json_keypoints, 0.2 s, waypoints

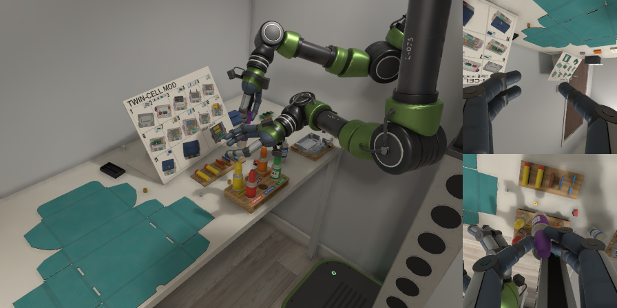R 445 200 1070, 5 10 -99, 31 -95 -8, 11, tips 0 -14 144, 12 13 145, -12 16 146. L 398 320 1041, 67 64 -38, -69 72 1, 50, tips 0 34 146, 12 -33 147, -12 -33 147. Base. Camera -121 891 1545, 55 -61 -57, -73 -69 3
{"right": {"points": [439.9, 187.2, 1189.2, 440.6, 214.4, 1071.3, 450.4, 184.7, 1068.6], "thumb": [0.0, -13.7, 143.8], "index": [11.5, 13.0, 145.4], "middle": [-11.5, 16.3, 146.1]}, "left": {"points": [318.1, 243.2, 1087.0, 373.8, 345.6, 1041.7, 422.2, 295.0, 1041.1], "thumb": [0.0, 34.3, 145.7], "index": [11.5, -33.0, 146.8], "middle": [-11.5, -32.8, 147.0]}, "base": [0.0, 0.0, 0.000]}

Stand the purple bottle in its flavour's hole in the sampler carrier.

{"right": {"points": [410.5, 199.9, 1145.1, 403.5, 210.9, 1025.4, 418.1, 197.3, 1025.0], "thumb": [0.0, 2.8, 136.1], "index": [11.5, 2.4, 141.3], "middle": [-11.5, -1.5, 138.3]}, "left": {"points": [293.7, 287.7, 1071.7, 340.0, 392.3, 1021.3, 392.3, 345.6, 1021.1], "thumb": [0.0, 34.6, 145.7], "index": [11.5, -32.8, 147.0], "middle": [-11.5, -33.1, 147.0]}}
